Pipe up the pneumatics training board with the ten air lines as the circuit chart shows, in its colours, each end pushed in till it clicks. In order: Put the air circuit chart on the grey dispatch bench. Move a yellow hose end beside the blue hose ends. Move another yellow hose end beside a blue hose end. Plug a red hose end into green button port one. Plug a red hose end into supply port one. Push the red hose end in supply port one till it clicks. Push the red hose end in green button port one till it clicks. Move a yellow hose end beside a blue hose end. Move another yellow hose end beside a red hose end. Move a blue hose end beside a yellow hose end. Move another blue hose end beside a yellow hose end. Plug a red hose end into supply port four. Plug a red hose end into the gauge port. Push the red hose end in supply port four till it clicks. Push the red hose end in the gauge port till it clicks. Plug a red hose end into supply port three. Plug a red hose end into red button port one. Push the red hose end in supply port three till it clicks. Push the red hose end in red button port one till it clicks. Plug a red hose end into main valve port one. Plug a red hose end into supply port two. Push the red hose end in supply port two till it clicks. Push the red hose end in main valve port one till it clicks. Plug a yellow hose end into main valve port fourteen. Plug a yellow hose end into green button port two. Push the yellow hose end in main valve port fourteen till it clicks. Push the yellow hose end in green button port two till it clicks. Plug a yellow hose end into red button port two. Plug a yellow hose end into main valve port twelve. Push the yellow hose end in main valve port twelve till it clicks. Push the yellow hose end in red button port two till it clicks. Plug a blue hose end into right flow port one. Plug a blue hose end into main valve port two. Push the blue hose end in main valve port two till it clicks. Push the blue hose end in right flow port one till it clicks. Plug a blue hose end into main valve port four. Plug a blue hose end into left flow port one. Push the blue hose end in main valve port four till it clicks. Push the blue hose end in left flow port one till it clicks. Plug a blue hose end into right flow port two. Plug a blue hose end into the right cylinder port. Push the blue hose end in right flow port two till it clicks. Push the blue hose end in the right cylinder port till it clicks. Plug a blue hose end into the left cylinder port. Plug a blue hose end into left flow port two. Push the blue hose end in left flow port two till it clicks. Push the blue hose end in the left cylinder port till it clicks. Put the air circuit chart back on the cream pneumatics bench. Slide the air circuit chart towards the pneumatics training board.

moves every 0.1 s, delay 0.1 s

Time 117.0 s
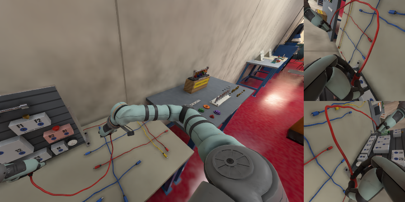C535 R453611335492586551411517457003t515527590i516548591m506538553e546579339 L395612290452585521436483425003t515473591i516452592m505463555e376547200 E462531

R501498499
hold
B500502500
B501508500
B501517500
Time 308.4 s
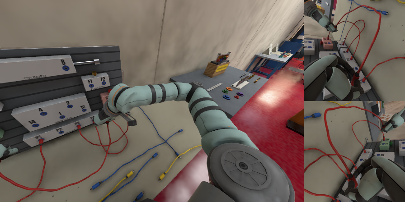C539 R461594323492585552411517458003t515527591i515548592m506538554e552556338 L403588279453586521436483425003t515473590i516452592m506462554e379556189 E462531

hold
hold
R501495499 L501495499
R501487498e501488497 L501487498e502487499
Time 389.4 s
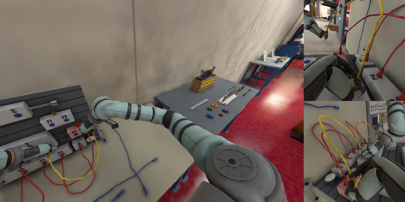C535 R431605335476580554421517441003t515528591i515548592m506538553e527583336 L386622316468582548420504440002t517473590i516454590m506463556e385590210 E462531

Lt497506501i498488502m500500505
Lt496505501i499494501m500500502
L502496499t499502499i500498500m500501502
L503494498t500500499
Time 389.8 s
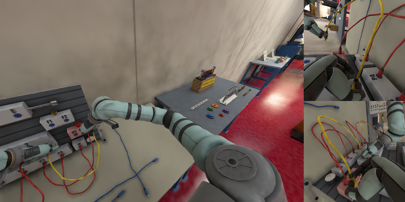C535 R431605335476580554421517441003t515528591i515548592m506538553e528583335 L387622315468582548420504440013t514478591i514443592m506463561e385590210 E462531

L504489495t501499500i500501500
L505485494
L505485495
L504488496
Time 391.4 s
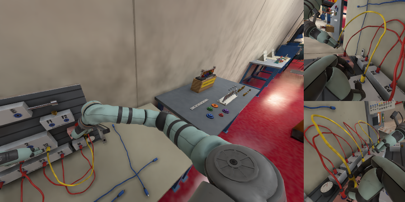C535 R422610329480584551422517440003t515527591i515548592m506538553e520584332 L384608302461582542420493440013t515478591i514443592m506463562e380579200 E462531

R475516496497500498500 L488485484496500504500
R483516498 L489486489496500504500
R493514499 L491490493497500503500
R499509499 L494493497499500502500
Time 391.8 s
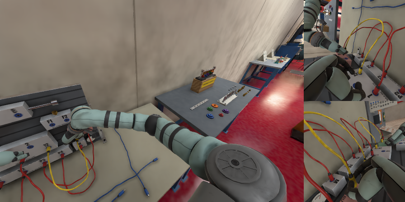C535 R412617328482586548422518440003t515527591i515548592m506538553e509584327 L379603296456581538421484441013t515478591i514443592m506463562e378573196 E462531

R501504500 L498495499
hold
hold
hold
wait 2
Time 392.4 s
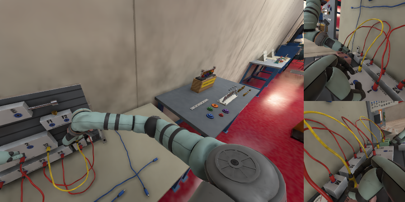C535 R412619328482586548422517440003t515527591i515548592m506538553e509586326 L377602295455581538421483441013t515478591i514443592m506463562e378571195 E462531

R503498500 L502498501
hold
L502499500
hold
hold
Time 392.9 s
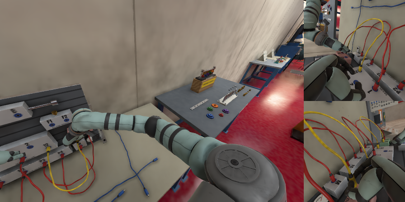C535 R412619328482586548422517440003t515527591i515548592m506538553e509586326 L377602295455581538421483441013t515478591i514443592m506463562e377572195 E462531

R498498503498500499500
R495498507497500498500
R494498508498499498500
R494498509498499498500
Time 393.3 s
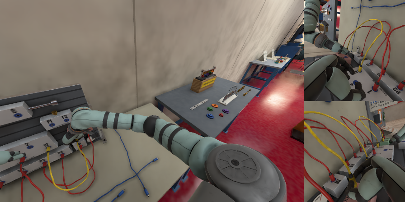C535 R411619329483587546422517439003t515527591i515548592m506538553e507585325 L377602295455581538421483441013t515478591i514443592m506463562e377572195 E462531

R496497509
R498498507
R499498507
R500498507
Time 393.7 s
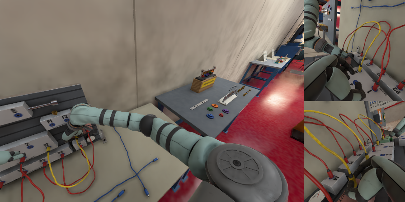C535 R408619333485588544423517438003t516527591i515548592m506538553e504582324 L377602295455581538421483441013t515478591i514443592m506463562e378572196 E462531

R500498507
hold
hold
R502499505
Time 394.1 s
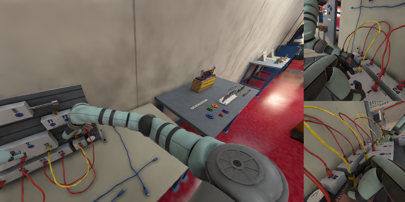C535 R407619334484588544423517438003t517528591i515548592m506538553e503582325 L377602296455581538421483441013t515478591i514443592m506463562e377572197 E462531

hold
hold
hold
R502499503t499510495i502489493
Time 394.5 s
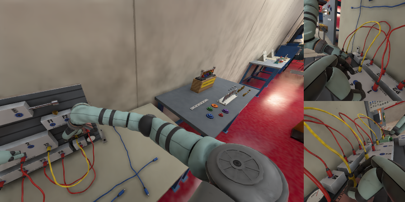C535 R408619334484588544423517438003t517528591i515548592m506538553e503582325 L377602296455581538421483441013t515478591i514443592m506463562e377572197 E462531

R501499502t500499500i500499500
R501498500i499501500
R501498499t500498500i498502500
Rt500498500i499502500
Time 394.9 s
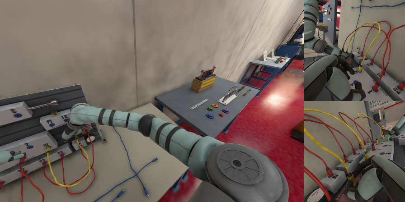C535 R407619334484588545423517438005t517526591i516549592m506538553e503582324 L377602296455581537421483441013t515478591i514443592m506463562e377572196 E462531

R501498498t500497500i500503500
R503498497500500502500t498494500i499507500m500499503
R504499497500501505500m500498506
R507499497499501510500t498498500m500498506
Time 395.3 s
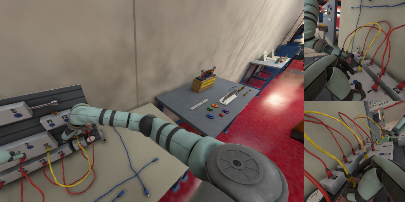C535 R408619333482588545422515439013t516521591i515555592m506537556e505584324 L377602295455581538421483441013t515478591i514443592m506463562e378572195 E462531

R509500495499501515500t499502500m500500506
R509500494499501515500
R508500495499501512500
Rm499500501
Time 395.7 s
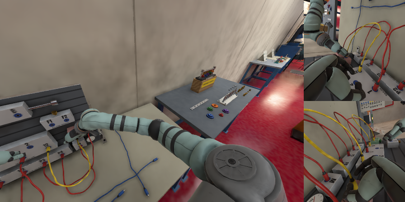C535 R410620330465583544420498440012t515522591i514556592m506537561e515592325 L377602295455581538421483441013t515478591i514443592m506463562e377572195 E462531

R502499499500500502500
Rm500500501
hold
Rt499502500i500497500
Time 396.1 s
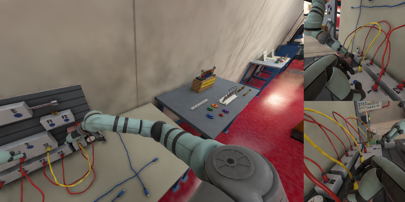C535 R410620330464582544420497440011t515523591i514556592m505537562e516593325 L377602295455581538421483441013t515478591i514443592m506463562e378572195 E462531

R502498499t500505500i501494500
R502498498
Ri501494499
R501498500i501494499
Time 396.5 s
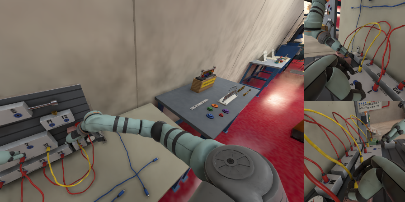C535 R410620330464582544420497440004t515527591i515550592m506537562e516593325 L377602295455581538421483441013t515478591i514443592m506463562e377572195 E462531

Ri500495500
R500498501501500501500t499502499i500495500
R500498501t499503500i500495500
R500498502500500500500t500500499i500499499
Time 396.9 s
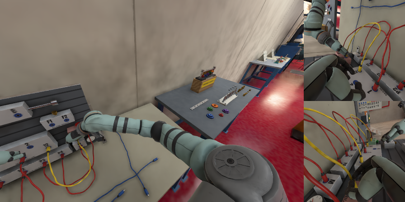C535 R410619330463582544420497440001t515528591i515546592m506537562e516593325 L377602295455581538421483441013t515478591i514443592m506463562e377572195 E462531

Rt501503498i501497498m500500499
R499498503t500507496i501495496m500500497
R499498502t500509496i501493496
R499497502m500500497
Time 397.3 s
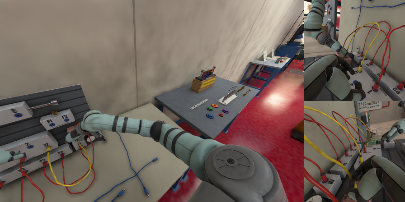C535 R409619331463582544420497440001t515527591i516545591m506537560e515593326 L377602296455581538421483441013t515478591i514443592m506463562e377572196 E462531

R498497502t500508496m500500497
hold
R499498503m500500497
hold
